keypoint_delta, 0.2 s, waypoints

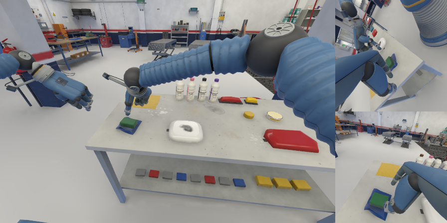R -208 422 646, -36 92 12, 28 -2 96, 52, tips 26 21 198, 27 128 200, 10 70 120, -18 65 106. L -502 420 639, -5 91 40, -98 -12 16, 13, tips 26 -47 198, 29 -102 200, 11 -70 120, -18 -65 106. Camera 594, 0 58 82, 100 0 0

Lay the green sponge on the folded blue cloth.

R555469484503501500500503492t500500500i499500500m500500499r500500500 L500500501495500500504501498t500501500i500499500m500500500r500500501
